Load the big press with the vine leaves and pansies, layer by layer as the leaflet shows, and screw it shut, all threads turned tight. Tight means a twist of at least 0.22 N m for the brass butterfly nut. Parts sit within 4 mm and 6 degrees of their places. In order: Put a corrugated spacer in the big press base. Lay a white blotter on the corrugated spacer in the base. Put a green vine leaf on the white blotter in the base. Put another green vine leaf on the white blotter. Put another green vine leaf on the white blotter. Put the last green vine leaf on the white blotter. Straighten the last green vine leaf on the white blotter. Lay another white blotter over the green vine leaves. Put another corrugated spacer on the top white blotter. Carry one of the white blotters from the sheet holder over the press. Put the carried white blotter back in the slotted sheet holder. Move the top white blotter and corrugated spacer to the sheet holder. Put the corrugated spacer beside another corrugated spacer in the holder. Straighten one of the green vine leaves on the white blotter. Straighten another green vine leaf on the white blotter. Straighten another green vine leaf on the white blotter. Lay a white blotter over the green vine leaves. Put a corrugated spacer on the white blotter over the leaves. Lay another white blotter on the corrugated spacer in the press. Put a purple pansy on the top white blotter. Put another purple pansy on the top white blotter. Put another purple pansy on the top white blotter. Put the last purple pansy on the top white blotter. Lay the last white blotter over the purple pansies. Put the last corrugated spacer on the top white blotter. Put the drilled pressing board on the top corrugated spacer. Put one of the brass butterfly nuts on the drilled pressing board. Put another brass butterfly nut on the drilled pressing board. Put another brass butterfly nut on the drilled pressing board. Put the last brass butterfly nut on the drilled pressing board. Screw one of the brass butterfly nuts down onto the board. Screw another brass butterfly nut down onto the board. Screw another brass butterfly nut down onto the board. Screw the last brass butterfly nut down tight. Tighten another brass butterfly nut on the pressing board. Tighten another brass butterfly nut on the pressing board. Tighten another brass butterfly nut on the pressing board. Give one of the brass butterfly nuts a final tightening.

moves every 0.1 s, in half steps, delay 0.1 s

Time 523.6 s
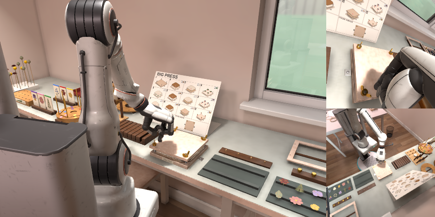C523 R492641500501600501594499535000t530563614i525567676m509562606r486557594l469555585e458510404

hold
R500506500
R500514503
R500520506
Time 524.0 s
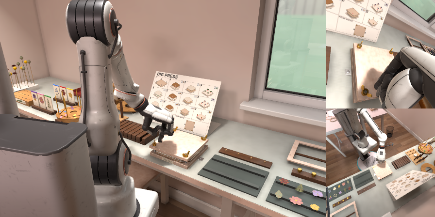C523 R492642500501600501594499534000t530563614i524568677m509562606r486557594l469555585e458510405

R497520506500500503500
R492514497
R486504485
R482498481500514500500
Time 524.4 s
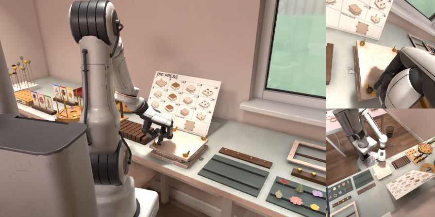C523 R490646501500600500594500534000t530563614i524568677m509562606r486557594l469555585e458511408

R482498487500534500500
R483500494500544500500
R482500495497548500500
R486500497497536500500i500497499
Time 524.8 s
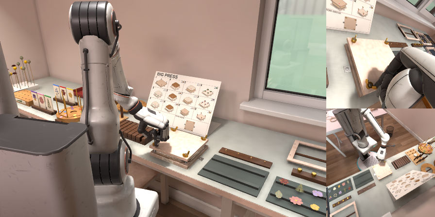C523 R487646498500600501600500510000t530563614i524570677m509562606r486557594l469555585e457511411

R493502498499516501500
hold
R501498499500500500500i501496499
hold
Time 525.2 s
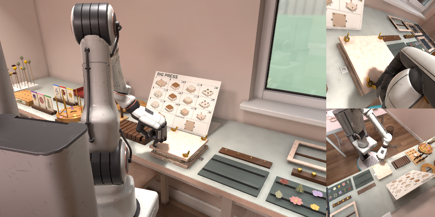C523 R485646498500600501600500498000t530563614i524569677m509562606r486557594l469555585e456512416

R499500499
R494500500500514500500
R487500501500536500500
R487500501500536500500
